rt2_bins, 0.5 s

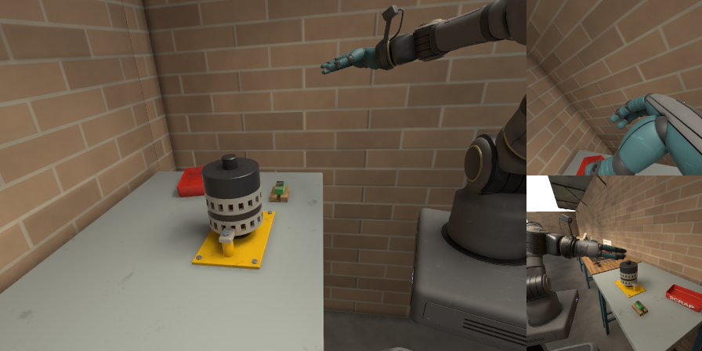R 413 -125 339, 86 44 -25, 44 -90 -8, 59, tips 13 4 105, 18 76 106, 3 77 105. Camera 203 611 390, 45 -80 -39, -88 -46 -7

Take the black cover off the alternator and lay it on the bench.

0 159 215 112 98 171 133 54 128 128 128 128 128 128 128 128 128
